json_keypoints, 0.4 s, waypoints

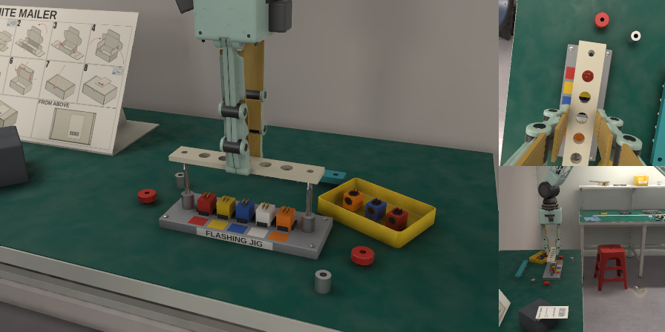R 736 -399 127, 0 0 -100, 100 0 0, 38. Camera 109 -652 416, 84 33 -42, 36 -93 -1
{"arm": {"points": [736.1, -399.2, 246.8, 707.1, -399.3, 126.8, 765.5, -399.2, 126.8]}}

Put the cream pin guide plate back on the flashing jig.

{"arm": {"points": [737.1, -398.4, 237.5, 710.5, -398.5, 117.6, 763.4, -398.4, 117.5]}}
